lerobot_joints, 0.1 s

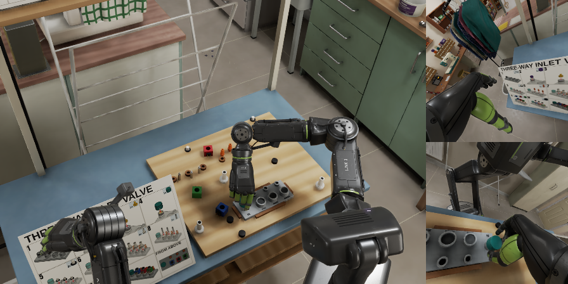R joints 112 74 -117 99 134 -88 -96, 351 -333 76, -3 2 -100, -45 89 3, 26, tips 15 18 124, 15 76 126, 6 44 74, -10 40 66, -22 39 60. L joints 117 29 -74 72 78 -97 41, 567 163 370, 0 0 -100, -100 0 0, 96, tips 15 12 123, 21 -106 124, 4 -106 125, -13 -107 122, -28 -104 102. Torso joints 390. Base. Camera 112 527 1287, 26 -63 -73, -91 -42 3
{"right_j1.pos": 112.2, "right_j2.pos": 74.2, "right_j3.pos": -116.8, "right_j4.pos": 99.2, "right_j5.pos": 133.6, "right_j6.pos": -88.0, "right_j7.pos": -96.1, "right_grip.pos": 27, "right_thumb_x.pos": 14.9, "right_thumb_y.pos": 18.3, "right_thumb_z.pos": 124.0, "right_index_x.pos": 14.7, "right_index_y.pos": 75.5, "right_index_z.pos": 125.6, "right_middle_x.pos": 6.4, "right_middle_y.pos": 43.7, "right_middle_z.pos": 74.0, "right_ring_x.pos": -10.0, "right_ring_y.pos": 40.3, "right_ring_z.pos": 66.2, "right_little_x.pos": -21.5, "right_little_y.pos": 39.1, "right_little_z.pos": 59.6, "left_j1.pos": 116.6, "left_j2.pos": 29.0, "left_j3.pos": -74.4, "left_j4.pos": 72.0, "left_j5.pos": 78.0, "left_j6.pos": -97.2, "left_j7.pos": 41.1, "left_grip.pos": 100, "left_thumb_x.pos": 15.0, "left_thumb_y.pos": 12.0, "left_thumb_z.pos": 123.1, "left_index_x.pos": 21.1, "left_index_y.pos": -105.6, "left_index_z.pos": 124.2, "left_middle_x.pos": 4.0, "left_middle_y.pos": -106.2, "left_middle_z.pos": 125.3, "left_ring_x.pos": -12.6, "left_ring_y.pos": -106.9, "left_ring_z.pos": 121.5, "left_little_x.pos": -28.1, "left_little_y.pos": -104.4, "left_little_z.pos": 102.2, "t1.pos": 389.6, "forward.pos": 0.0, "left.pos": 0.0, "turn_left.pos": 0.0}

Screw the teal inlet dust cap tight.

{"right_j1.pos": 110.4, "right_j2.pos": 65.0, "right_j3.pos": -116.8, "right_j4.pos": 95.7, "right_j5.pos": 131.7, "right_j6.pos": -100.1, "right_j7.pos": -116.7, "right_grip.pos": 28, "right_thumb_x.pos": 14.8, "right_thumb_y.pos": 18.4, "right_thumb_z.pos": 124.0, "right_index_x.pos": 14.6, "right_index_y.pos": 75.3, "right_index_z.pos": 125.6, "right_middle_x.pos": 6.3, "right_middle_y.pos": 43.8, "right_middle_z.pos": 74.2, "right_ring_x.pos": -10.0, "right_ring_y.pos": 40.3, "right_ring_z.pos": 66.2, "right_little_x.pos": -21.4, "right_little_y.pos": 38.8, "right_little_z.pos": 59.8, "left_j1.pos": 116.8, "left_j2.pos": 29.0, "left_j3.pos": -74.3, "left_j4.pos": 71.9, "left_j5.pos": 78.1, "left_j6.pos": -97.3, "left_j7.pos": 41.1, "left_grip.pos": 100, "left_thumb_x.pos": 15.0, "left_thumb_y.pos": 12.0, "left_thumb_z.pos": 123.1, "left_index_x.pos": 21.1, "left_index_y.pos": -105.6, "left_index_z.pos": 124.2, "left_middle_x.pos": 4.0, "left_middle_y.pos": -106.2, "left_middle_z.pos": 125.3, "left_ring_x.pos": -12.6, "left_ring_y.pos": -106.9, "left_ring_z.pos": 121.5, "left_little_x.pos": -28.1, "left_little_y.pos": -104.4, "left_little_z.pos": 102.2, "t1.pos": 388.9, "forward.pos": 0.0, "left.pos": -0.2, "turn_left.pos": 0.0}
